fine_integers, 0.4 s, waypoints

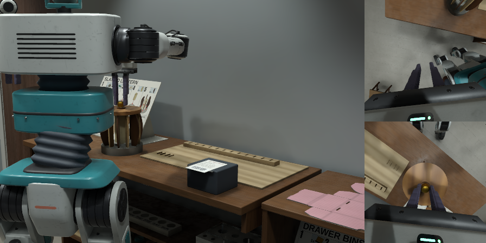R 520 -38 203, 0 0 -100, 12 99 0, 29. L 300 300 308, 0 0 -100, -26 -97 0, 30. Base. Camera -1257 -539 482, 97 14 -19, 14 -99 0
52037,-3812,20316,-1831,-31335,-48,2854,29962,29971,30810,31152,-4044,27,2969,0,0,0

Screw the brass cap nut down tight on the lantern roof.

52055,-3889,20313,-15943,-27097,60,0,29931,29949,30853,31153,-4041,29,2969,-6,-3,-2
